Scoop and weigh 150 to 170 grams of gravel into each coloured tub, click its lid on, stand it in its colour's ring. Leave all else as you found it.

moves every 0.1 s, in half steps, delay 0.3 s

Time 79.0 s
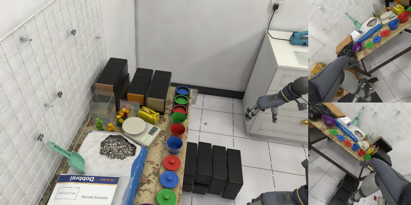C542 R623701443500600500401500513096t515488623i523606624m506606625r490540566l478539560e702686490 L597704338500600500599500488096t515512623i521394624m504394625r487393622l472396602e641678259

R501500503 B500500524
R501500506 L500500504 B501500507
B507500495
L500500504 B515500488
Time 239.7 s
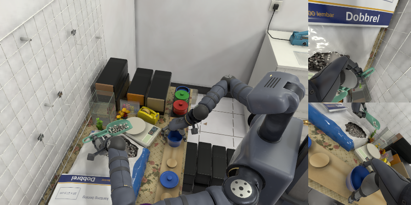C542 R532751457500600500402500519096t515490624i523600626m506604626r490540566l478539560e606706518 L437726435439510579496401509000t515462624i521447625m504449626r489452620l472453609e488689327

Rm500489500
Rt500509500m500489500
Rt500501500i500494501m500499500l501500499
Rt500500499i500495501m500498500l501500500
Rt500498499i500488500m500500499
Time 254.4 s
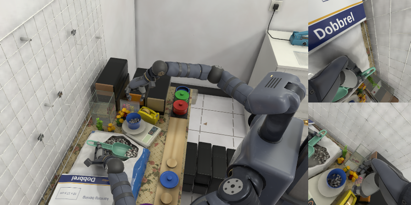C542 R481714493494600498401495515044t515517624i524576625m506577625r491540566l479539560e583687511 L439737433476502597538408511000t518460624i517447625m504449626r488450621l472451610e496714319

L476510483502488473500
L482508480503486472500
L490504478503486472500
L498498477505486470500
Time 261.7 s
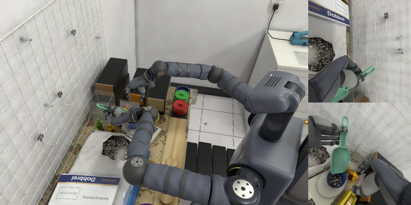C542 R481715493495600498401495515044t515517624i524576625m506577625r491540566l479539560e583687511 L450703461428492569556434550000t519460624i518447625m504449626r488450621l473450608e490683366

L436504470504534493500e484488415
L424516460503544492500e487500396
L422530454501550494500e492516394
L433528461500550500500e498524412
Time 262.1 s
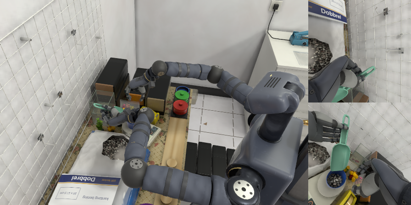C542 R481714494494600498401495515044t515517624i524576625m506577625r491540566l479539560e583687511 L443702459437493577560432542000t519460624i518447625m504449626r488450621l473450608e487679355

L447522472499548509500e502518440
Re500498500 L468518483499542521500e503530462
L488520493500536526500e503554476
L507526497501526529500e507582481
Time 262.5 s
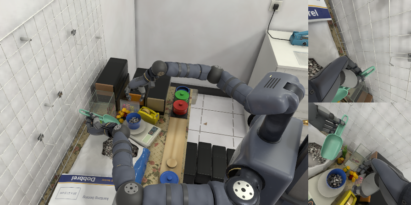C542 R481714493494600498401495515044t515517624i524576625m506577625r491540566l479539560e583687511 L429708452467493594569430519000t519460624i518447625m504449626r488450621l473450608e487683337

L519530495502516527500e517612480
L525538494504506521500e527624484
L523540493503502514500e533614492
L521540496e529584499
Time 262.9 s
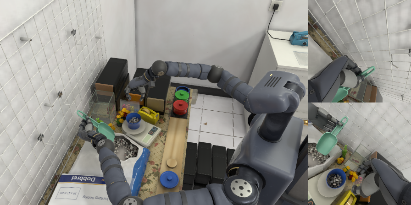C542 R481715493494600498401495515044t515517624i524576625m506577625r491540566l479539560e583687511 L429713451491489599583445501000t519460624i518447625m504449626r488450621l473450608e489699332

L516540501499502497500e518546502
L513536510498506487500e500504507
L510536518496510479500e485468512
L509530524495514478500t500470484i501519491m500508496e475436518
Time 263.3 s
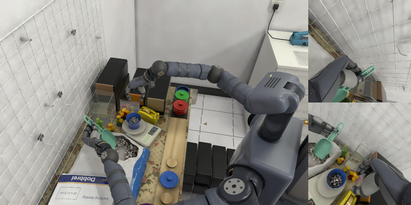C542 R481714493494600498401495515044t515517624i524576625m506577625r491540566l479539560e583687511 L433721449494488599588452499000t519460624i518447625m504449626r488451620l473450608e494716331

L510528525495520478500e470410526
L513522525494522482500
L515516518494520487500t498470484i498518491m501506496
L515510514494520491500
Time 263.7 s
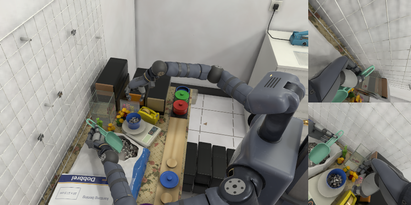C542 R481715493495600498401495515044t515517624i524576625m506577625r491540566l479539560e583687511 L436728454502490600579440493000t520460624i521446626m504450625r488452620l473450608e490704335

L517510506491516492500
L522512499486512492500t499471485i502520491m501508496
L523518489484502492500
L519518477484490492500
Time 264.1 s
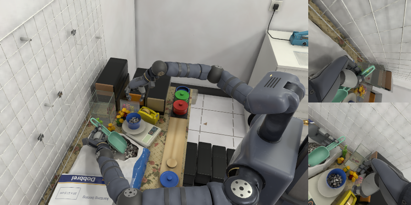C542 R481715493495600498401495515044t515517624i524576625m506577625r491540566l479539560e583687511 L439731458515493599572433484000t519459623i517446625m503449625r488451620l473450608e487688343

L517518466485480493500i497519491
L511512460489476495500
L508510456490476496500
L508504460495476497500
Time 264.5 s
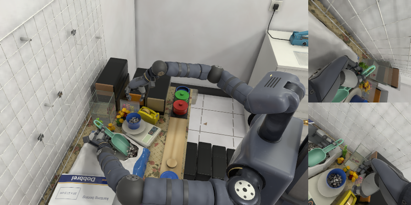C542 R481715493494600498401495515044t515517624i524576625m506577625r491540566l479539560e583687511 L443734455516501599567427490000t522460624i524446626m503449625r488451620l473450608e487679344

L512502465497480498500
L512502470497482498500t496472485i500520490r500502499
L510502476498486499500
L511504483498490499500
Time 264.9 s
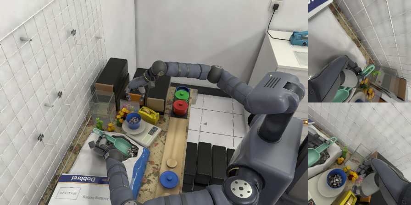C542 R481715493495600498401495515044t515517624i524576625m506577625r491540566l479539560e583687511 L444736447498508600565424507000t521459623i519445626m503449625r488451620l473450608e488692330

L505504489499494494500
L499502497499498490500
L490502496498496485500
L484500495498492477500t494471485i497520491r501503499e495470509
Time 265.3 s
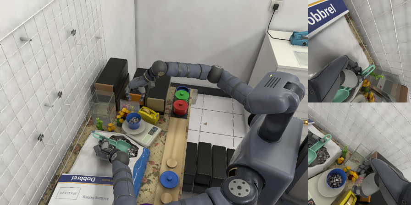C542 R481715493495600498401495515044t515517624i524576625m506577625r491540566l479539560e583687511 L446736441487510599563424516000t522459623i522445625m503449625r488451620l473450608e490696324

L479498489498490477500e495468509
L474498484496486479500e497474505
L475500480498484480500i496518491r500506497l501500500
L476500478500482481500
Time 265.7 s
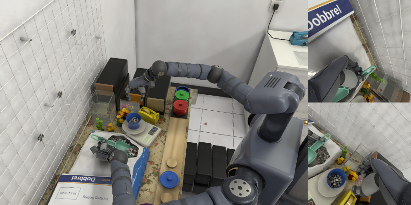C542 R481715493495600498401495515044t515517624i524576625m506577625r491540566l479539560e583687511 L444737440484512598553417519000t521460624i522446625m503448626r488450621l473450608e489692325

L474502477501482479500
L474504477502484478500
L479502477504486474500m502509496r502507497
L483500478507486474500
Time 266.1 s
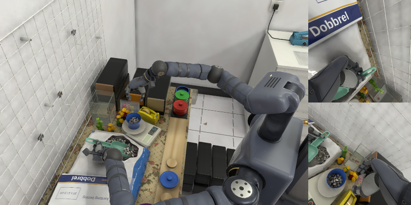C542 R481715493495600498401495515044t515517624i524576625m506577625r491540566l479539560e583687511 L438737435474517595536410526000t520460624i522447625m503448626r487450621l473449609e489689326

L489496477508486472500
L496494476508484472500
L502492478511484471500
L504492482513486468500
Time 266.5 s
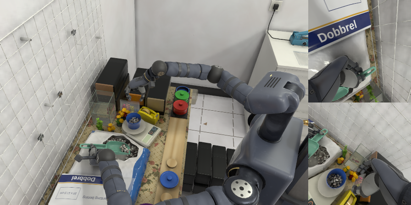C542 R481715493495600498401495515044t515517624i524576625m506577625r491540566l479539560e583687511 L433738431467518593518405525000t520460624i522447625m504448626r488450621l473449609e489688325

L508494486514488466500
L511492490517488466500
L514492492517488466500
L519492493515490465500t495471485i497519490r501507496
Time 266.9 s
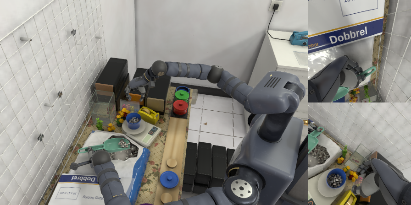C542 R481715493495600498401495515044t515517624i524576625m506577625r491540566l479539560e583687511 L433737426461519590495402519000t520460624i522447625m504448626r488450621l473449609e490689321

L519492495514490469500
L518494497510492476500
L512496500507496485500
L505498503503498495500
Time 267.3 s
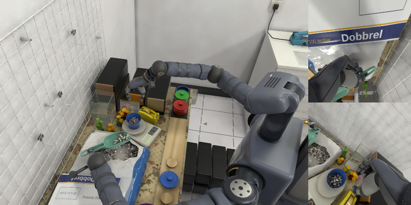C542 R481715493495600498401495515044t515517624i524576625m506577625r491540566l479539560e583687511 L436735424458519589466406504000t520460624i522447625m504448626r488450621l473449609e491691318

L500494507499498506500
L498488515495496516500e494480513
Re500504500 L497482524490492524500e492466521
L496478533486488534500
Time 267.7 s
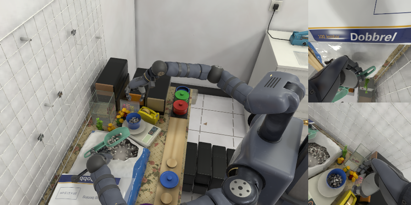C542 R481715493495600498401495515044t515517624i524576625m506577625r491540566l479539560e583687511 L438734424456519588458409499000t520460624i522447625m504449626r488450620l473449609e491691317

L498476537486488538500
L504472540487488537500
L507478530489490529500
L505482522492492521500
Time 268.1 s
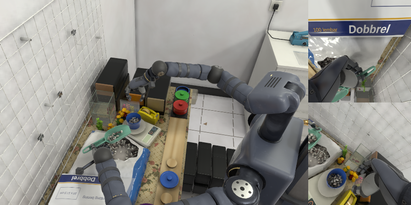C542 R481715493495600498401495515044t515517624i524576625m506577625r491540566l479539560e583687511 L437730430447516583477403505000t520460624i522447625m504449626r488450620l473449609e489684323

L503490511495496511500
hold
hold
hold
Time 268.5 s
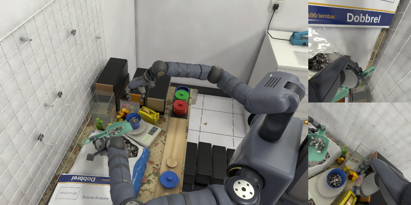C542 R481715493495600498401495515044t515517624i524576625m506577625r491540566l479539560e583687511 L437726435440512579495401511000t520460624i522447625m504449626r488450620l473449609e488681328

hold
hold
hold
hold
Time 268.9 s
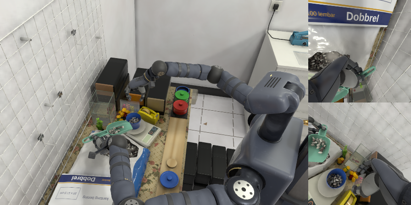C542 R481715493495600498401495515044t515517624i524576625m506577625r491540566l479539560e583687511 L438726436439511579497401511000t520460624i522447625m504449626r488450620l473449609e488681329

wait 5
Li498520491r501507496
hold
hold
Li500518491r501506497
hold
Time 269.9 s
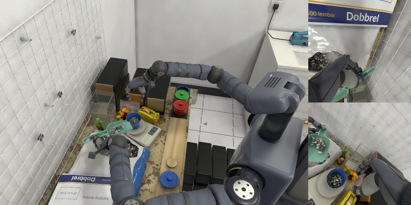C542 R481715493495600498401495515044t515517624i524576625m506577625r491540566l479539560e583687511 L438726436439511579497401511000t520460624i520446625m504449626r489451620l473449609e488681329

hold
Li501517493r500504497
hold
hold
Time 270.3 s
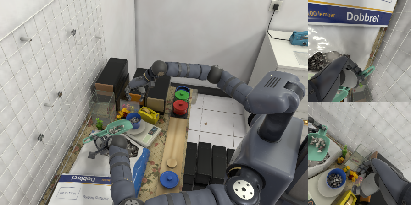C542 R481715493495600498401495515044t515517624i524576625m506577625r491540566l479539560e583687511 L438726436439511579497401511000t519460624i518446625m504449626r489451620l473449609e488681329

hold
hold
hold
hold
